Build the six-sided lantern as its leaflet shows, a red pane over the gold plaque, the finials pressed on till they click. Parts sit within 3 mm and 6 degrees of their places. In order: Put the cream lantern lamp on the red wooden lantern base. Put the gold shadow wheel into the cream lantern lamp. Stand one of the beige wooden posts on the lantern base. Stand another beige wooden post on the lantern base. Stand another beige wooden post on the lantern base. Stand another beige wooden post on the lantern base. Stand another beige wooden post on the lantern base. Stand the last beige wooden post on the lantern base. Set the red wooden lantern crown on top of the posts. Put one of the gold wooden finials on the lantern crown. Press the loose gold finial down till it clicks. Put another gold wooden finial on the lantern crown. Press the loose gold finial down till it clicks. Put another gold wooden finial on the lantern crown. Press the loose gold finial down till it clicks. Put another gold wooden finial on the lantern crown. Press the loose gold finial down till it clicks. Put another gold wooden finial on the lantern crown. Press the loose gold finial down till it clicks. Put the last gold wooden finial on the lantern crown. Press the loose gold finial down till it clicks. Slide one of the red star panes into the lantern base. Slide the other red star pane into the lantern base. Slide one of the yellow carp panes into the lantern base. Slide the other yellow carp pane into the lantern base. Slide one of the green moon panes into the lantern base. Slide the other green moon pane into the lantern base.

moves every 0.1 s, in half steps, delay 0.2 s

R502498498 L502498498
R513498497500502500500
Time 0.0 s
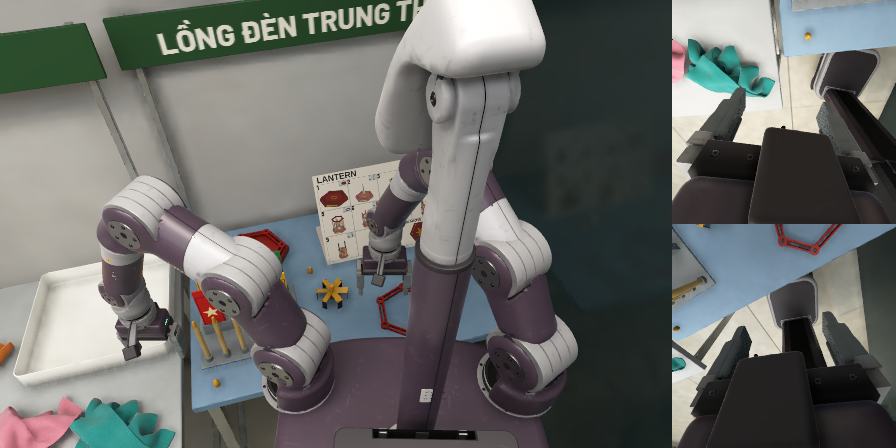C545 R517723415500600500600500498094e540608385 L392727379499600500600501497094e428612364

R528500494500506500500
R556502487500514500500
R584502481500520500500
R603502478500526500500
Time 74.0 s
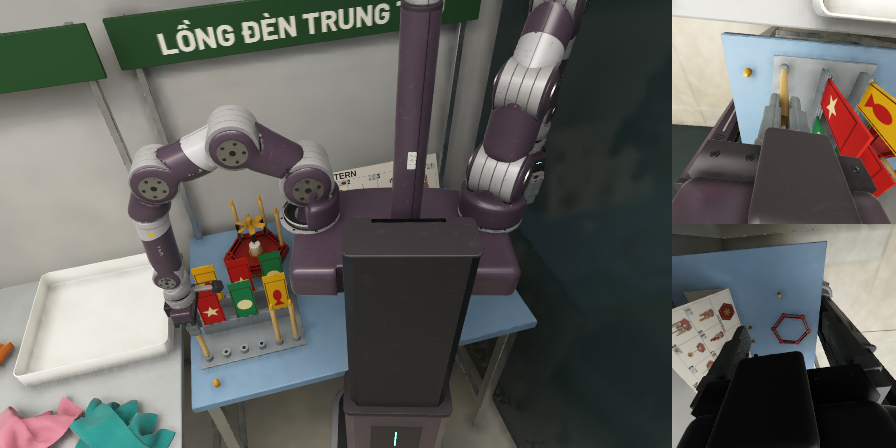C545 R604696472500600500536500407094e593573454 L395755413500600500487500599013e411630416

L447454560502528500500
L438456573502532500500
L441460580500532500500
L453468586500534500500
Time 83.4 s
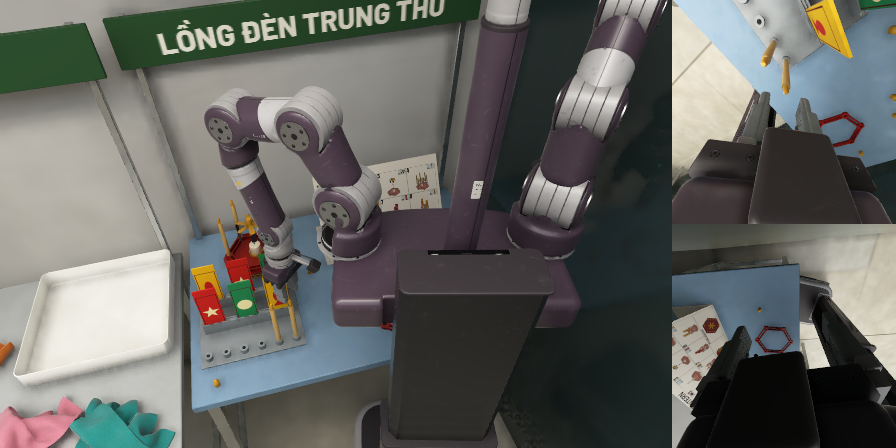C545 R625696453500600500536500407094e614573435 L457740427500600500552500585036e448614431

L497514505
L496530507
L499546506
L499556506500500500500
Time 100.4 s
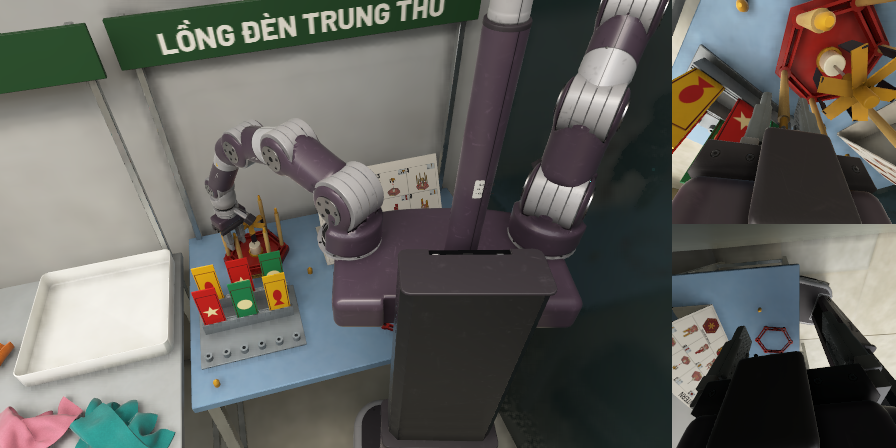C545 R625696454500600500536500407094e614573435 L410757489500600500567500575032e443646459

hold
L500482498
L500464498
L500444498
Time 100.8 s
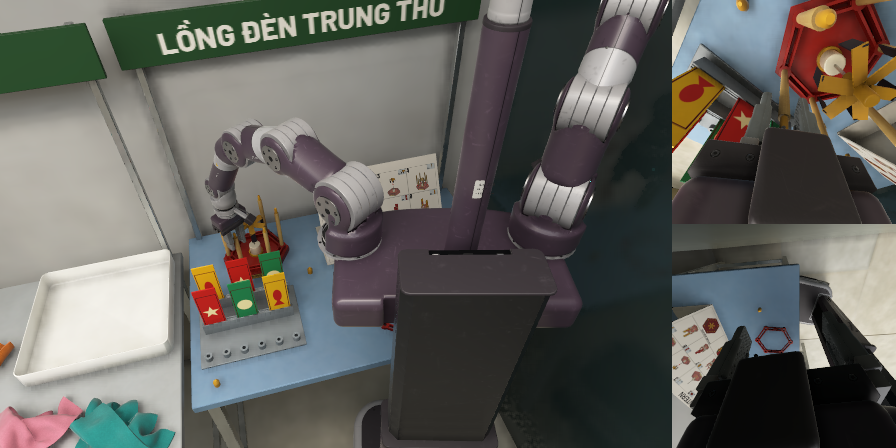C545 R625696454500600500536500407094e614573435 L410755489500600500567500575032e443644459

L505434497
L511444498500498500500
L519462498500496500512
L546478493498492498500
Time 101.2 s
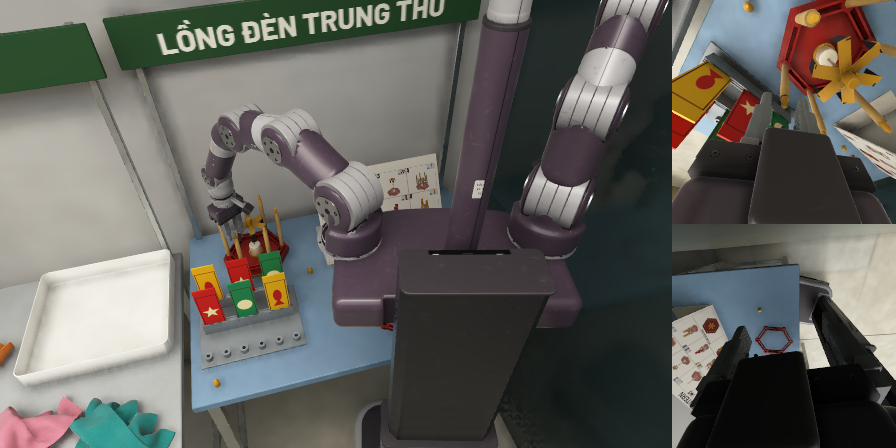C545 R625696454500600500536500407094e614573435 L411743489499600501566500575032e445633458

L575486491498488498500
L596490491500484500500
L607494488500484500500
L609500486500484500500
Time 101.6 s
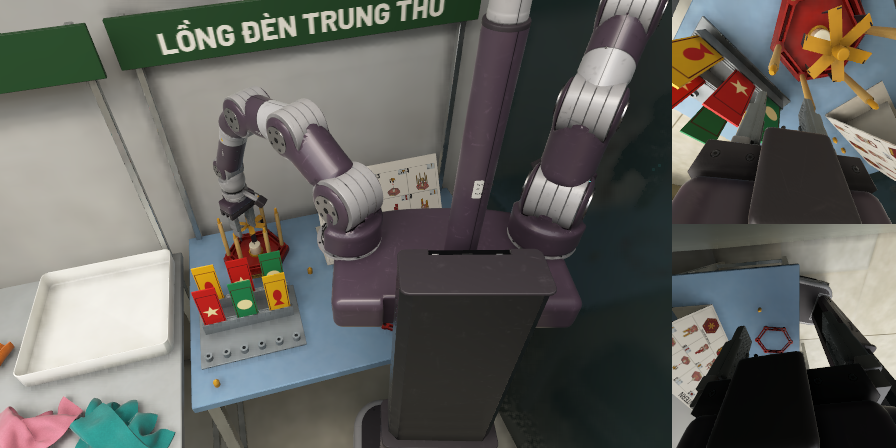C545 R625696454500600500536500407094e614573435 L425740488500600500559500580044e451624460

L607506486500484500500
L605514485498486498500
L605520485498488498500
L603526485500490498500
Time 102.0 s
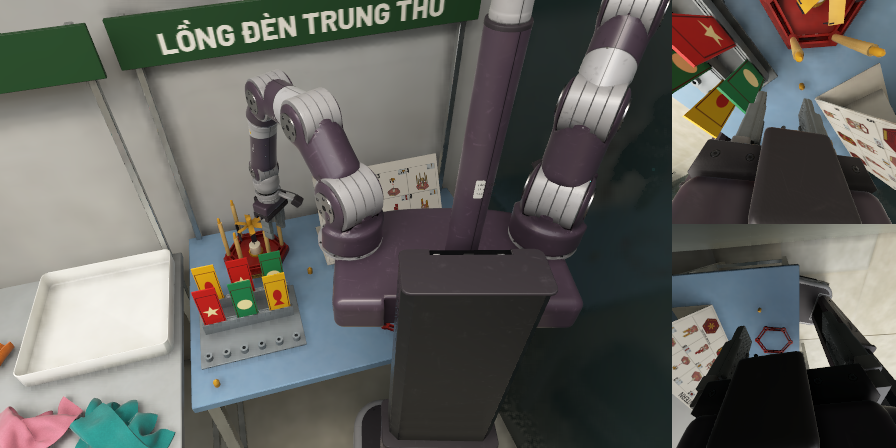C545 R625697454500600500536500407094e614573435 L448742486499600500550500587044e463620464

L602532483500490498500
L600538482500492500500
Re500500502 L598542482500494500500e570536515
L596546481500494498500e571544511
